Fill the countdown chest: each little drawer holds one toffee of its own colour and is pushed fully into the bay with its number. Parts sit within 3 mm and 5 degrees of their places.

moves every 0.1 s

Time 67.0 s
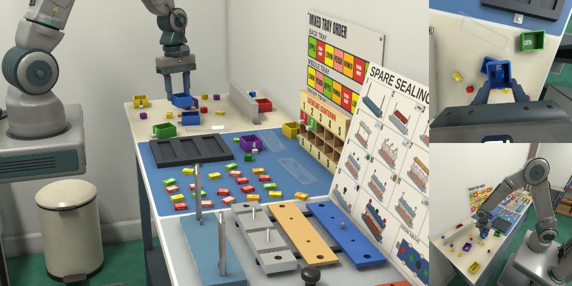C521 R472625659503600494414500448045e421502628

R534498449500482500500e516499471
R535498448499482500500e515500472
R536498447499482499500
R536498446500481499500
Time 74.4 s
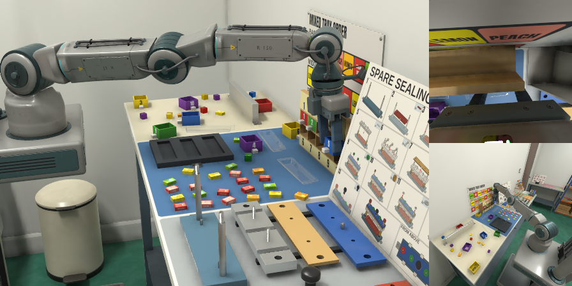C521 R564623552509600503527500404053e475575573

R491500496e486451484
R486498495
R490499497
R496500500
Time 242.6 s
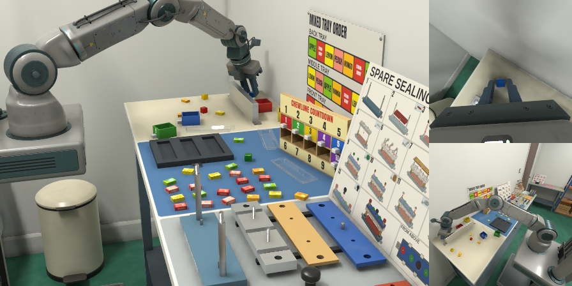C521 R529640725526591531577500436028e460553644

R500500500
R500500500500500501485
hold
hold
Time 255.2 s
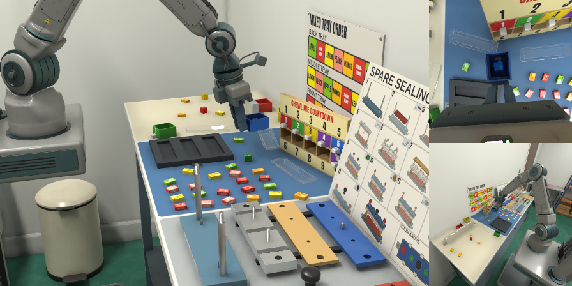C521 R516623585520598510542501409013e437508578

R518499471500496500500
R517499473500496500500
R517500475500496500500
R519501481500497500500
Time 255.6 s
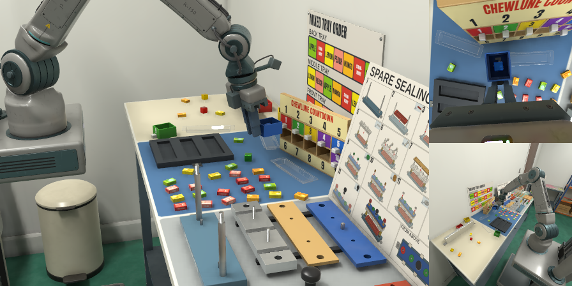C521 R523623574519598511547501412013e441514571

R520503489500498499500
R517504497
R513504501
R507502502
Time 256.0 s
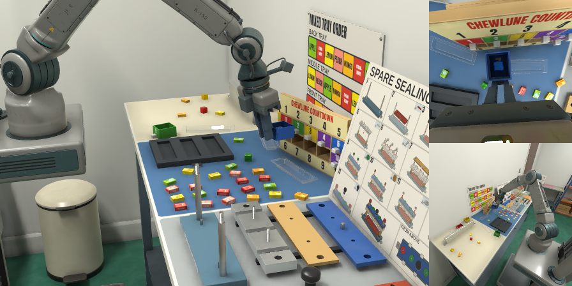C521 R530624573519598511548501412013e445518569

hold
hold
hold
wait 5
R501509500
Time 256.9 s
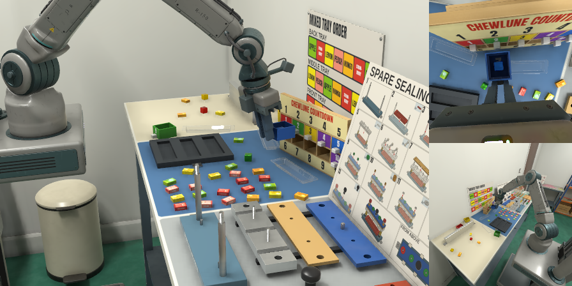C521 R530625573519597511548501412013e446519569

R502518501
R504522502
R506520504501500499500
R508512505
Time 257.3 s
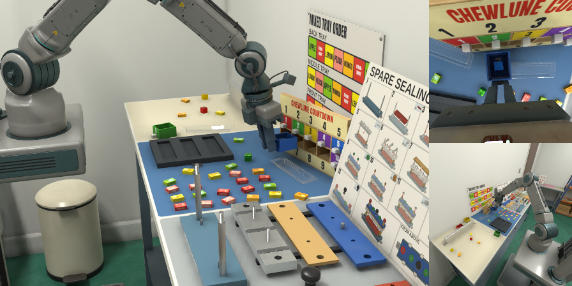C521 R532633574520597512548501412013e449523568

R510505506
R510500505
R508500504
R506500502
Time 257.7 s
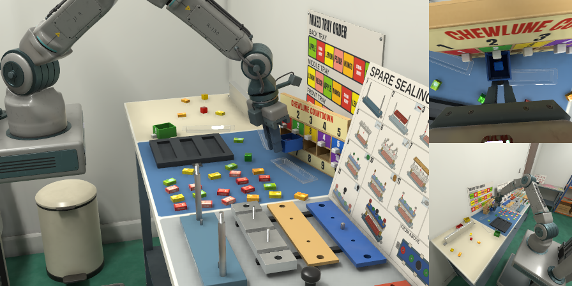C521 R536634576520597512548501412013e452525569

R505500502
R504500502
hold
R503500501
hold
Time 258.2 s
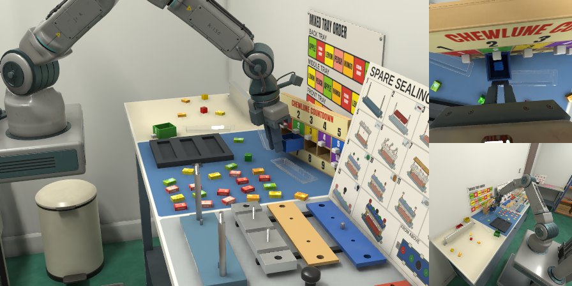C521 R536634577519597512548501412013e453526570

hold
hold
hold
hold
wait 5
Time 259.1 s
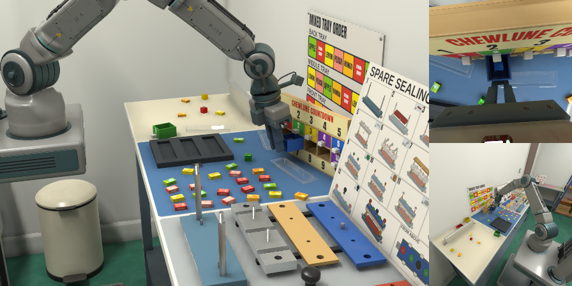C521 R537634577520597512548501412013e453526570

R505500503
R510500506
R512500507
R510500505
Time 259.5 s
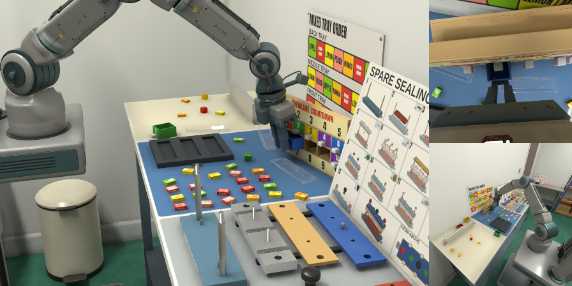C521 R540634579520597512548501412013e455528571

R508500504
R507500504
R505500503
R503500501500500500510
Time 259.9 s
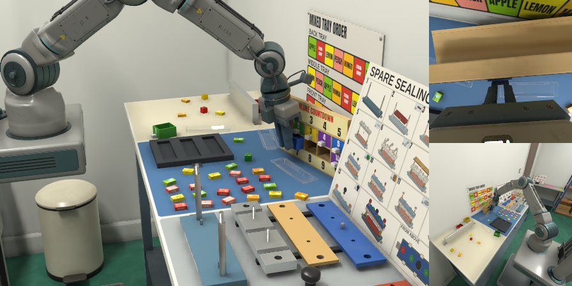C521 R543634580520597512548501412014e457530572

R501500500500500500509
hold
R500500501
R500500501500500499500
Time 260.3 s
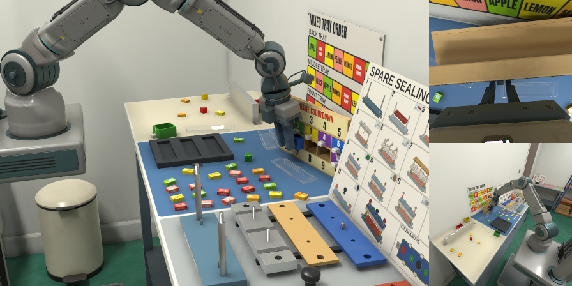C521 R543634581520597512548501412022e457530572

R499501500502500495500
R497501499504501491500
R497501498505501488500
R499501500506500487500
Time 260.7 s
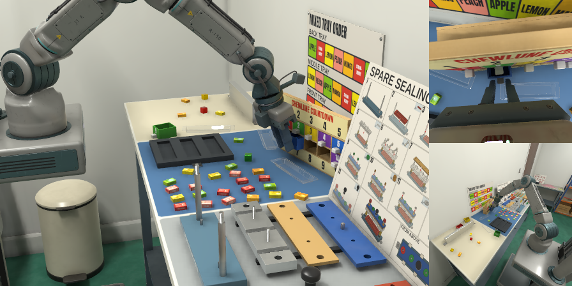C521 R542634581532593517547500412022e453528568

R502500501
R503500501502500497500
R505500503
R504500502
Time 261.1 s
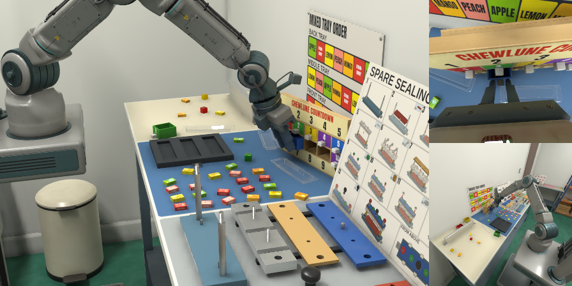C521 R544634581537591520547500412022e452528564

R504499502
R504500502
R504500502
R504500502
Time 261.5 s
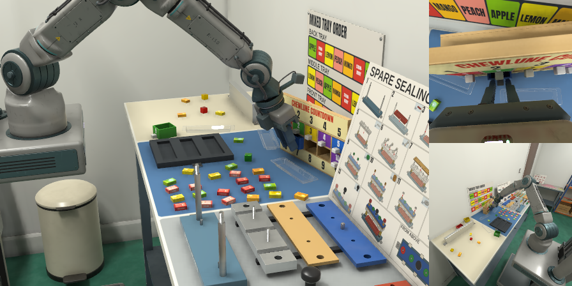C521 R545634582537591520547500412022e453529565

R504500502
R504500502
R504500502
R504500502
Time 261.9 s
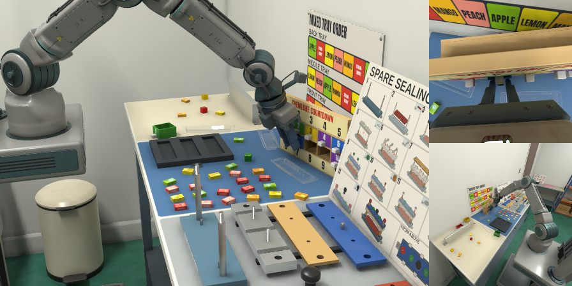C521 R547634583537591520547500412022e454529566

R504500502
R503500502
hold
hold
R500500500
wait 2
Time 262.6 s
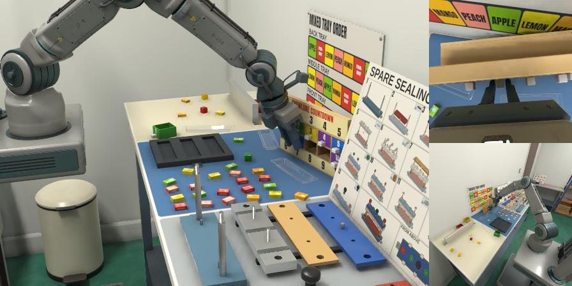C521 R548634583537591520547500412022e455530566

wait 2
R494500497
R487500493
R480499490
R478497491
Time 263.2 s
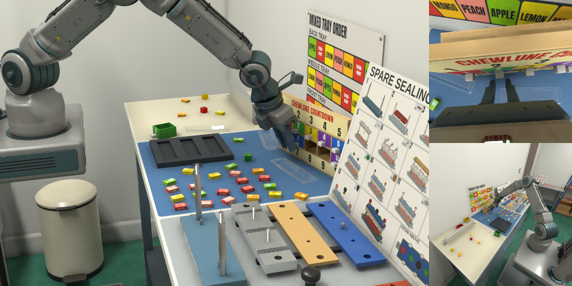C521 R545634582537591520547500412022e452528564

R484491502500502500500
R492484516500504500500
R493480530500505501500
R489481536500505501500
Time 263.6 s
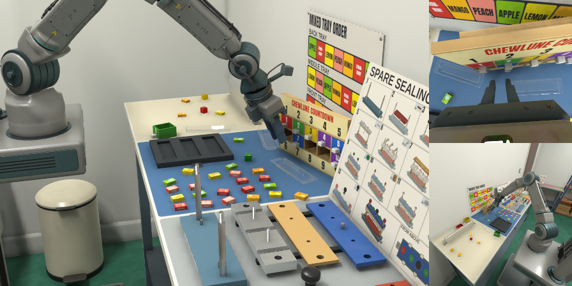C521 R538629586538591518543500410022e448521569

R483488539499506501500
R481495542499507501520
R489499551500511501500
R499500559500514501534
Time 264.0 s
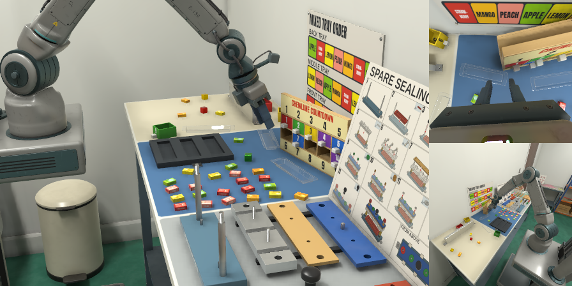C521 R532626603538591513533500405042e445513586

R507500564500516501500
R511500564500517501512
R516499562500516500500
R521500561499513500500
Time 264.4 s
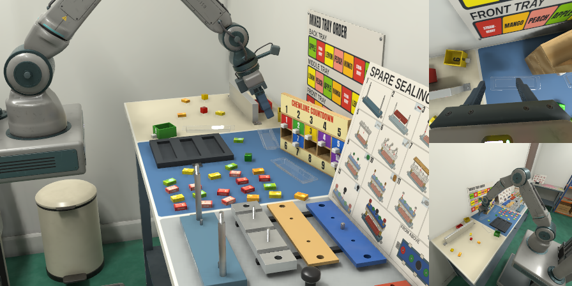C521 R535626629539592505510501400068e447515614

R529501557499510500500
R535502552500507499500
R532503547500505499500e515532530
R523505542500505499503e512530526
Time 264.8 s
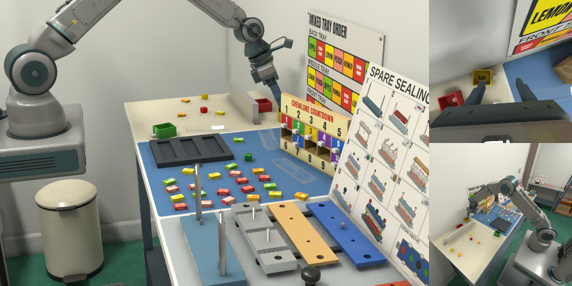C521 R547627652540592499498500400068e452527632

R513505533500505499500
R507504523500504499500
R503501512
hold
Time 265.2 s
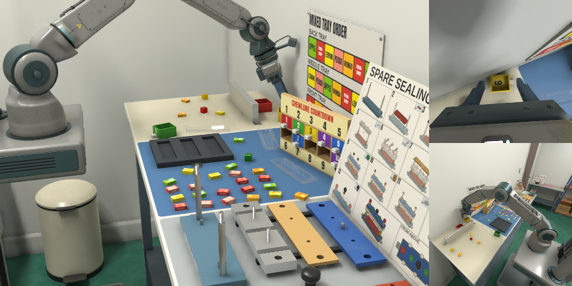C521 R551628662540591497493500400071e453534639

hold
hold
hold
hold
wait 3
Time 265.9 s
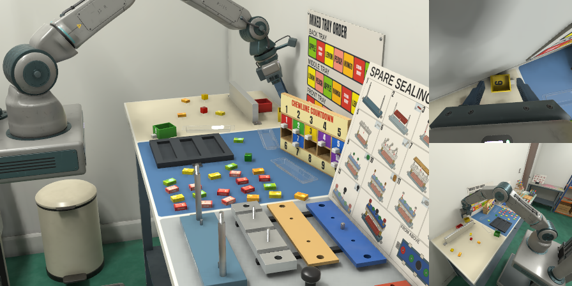C521 R551628662541591497493500400071e453534639

R499514501500500500494
R498526501
R497529501
R499520500
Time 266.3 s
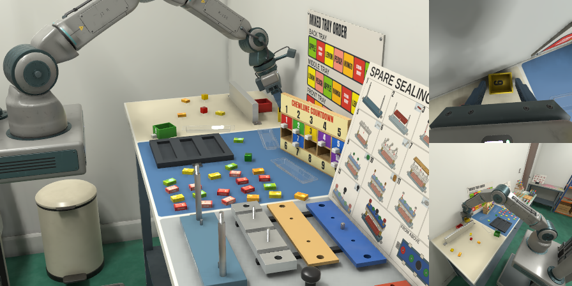C521 R550637663540591497493500400065e455538641

R499511500
hold
hold
R500499500500500500484
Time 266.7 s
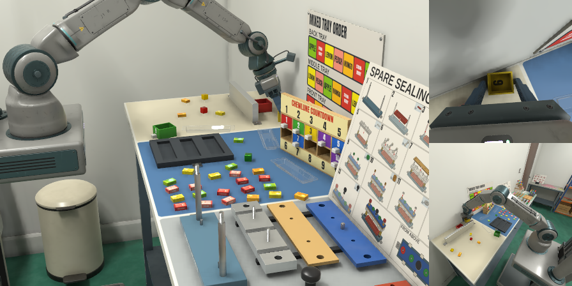C521 R550639663541591497493500400065e455539641

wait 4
R500500500500500500495
hold
hold
R498488499
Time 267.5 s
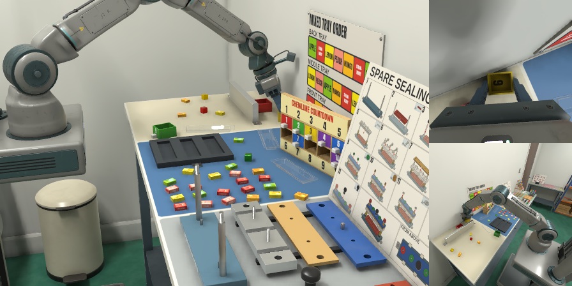C521 R550639663540591497493500400053e455539641

R495474499500501500500
R487459498501507501500
R479454498501514503500
R473457499502521504500
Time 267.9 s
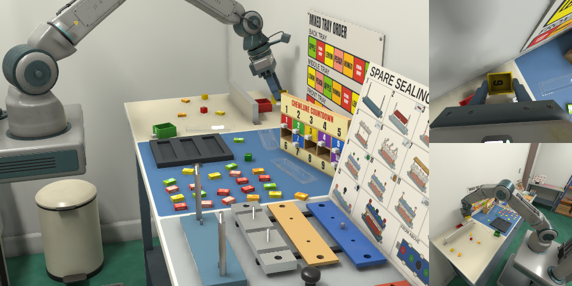C521 R544622662538592493480501402053e449530641

R468467498501525504500
R466480498500528503500
R464489498500529502500
R464497498500530501500
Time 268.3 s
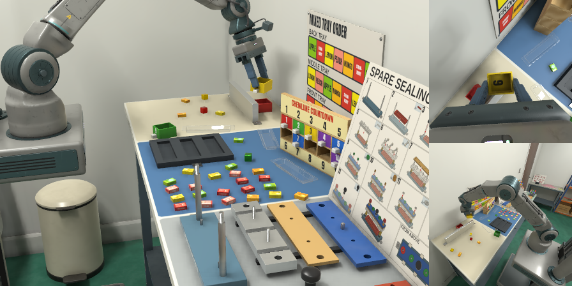C521 R530615661529594481444501417053e438524647

R464502497499530501500
R464509497498529500500
R465516498497528499500
R468528498497525498500
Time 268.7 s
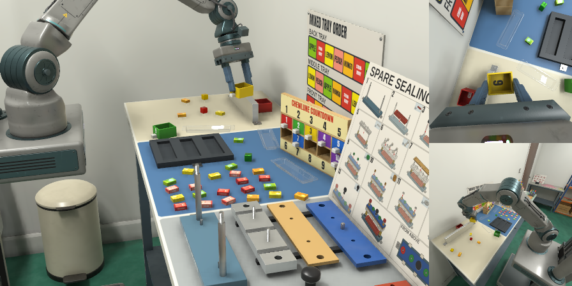C521 R515619660520593468415500447053e430524655

R473538498497522498500
R482542499498515499500
R491538499498508500500
R496529499
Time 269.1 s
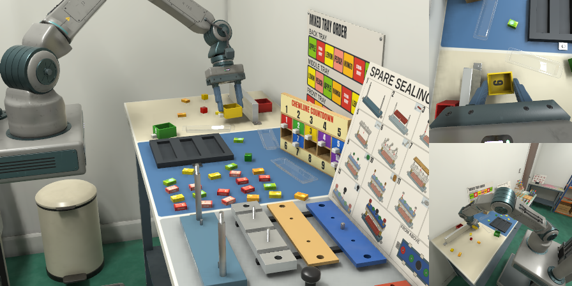C521 R509636659514591461407499464053e429532663

R499519500
R500508500
R500502500501500499512
hold
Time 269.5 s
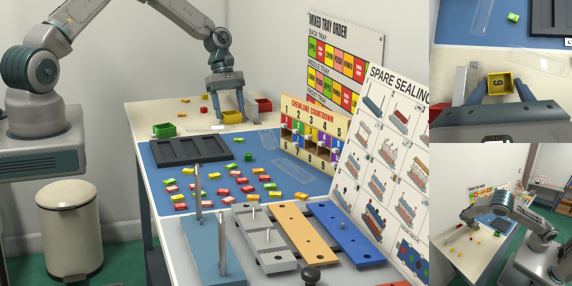C521 R509639659515591462407500464065e431535665

hold
hold
hold
hold
R500488501
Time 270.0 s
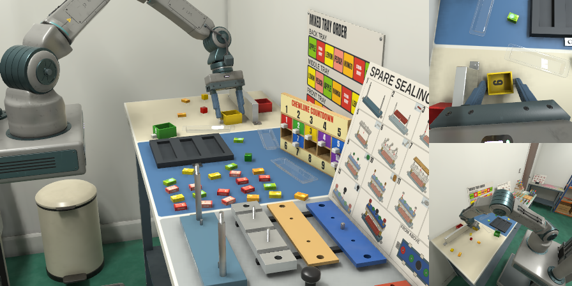C521 R509639659515591462407500464065e430534665

R499476505501499501500
R494471520503498502500
R489475536506497504489
R485483551508495505500
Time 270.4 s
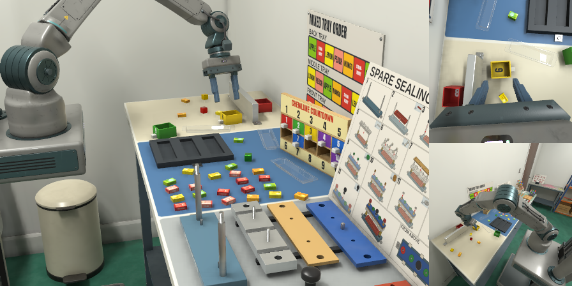C521 R506628669513594468408499461054e427529662

R482489560510494506488
R480496564511494506500
R480499565511494506490
R481502564511494505500
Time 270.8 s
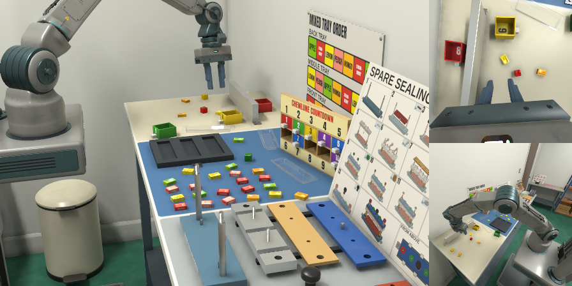C521 R497626695507598483412498452032e426529664

R481504563511494505496
R483506557511495505500
R485508548509496504500
R490508535507497503500
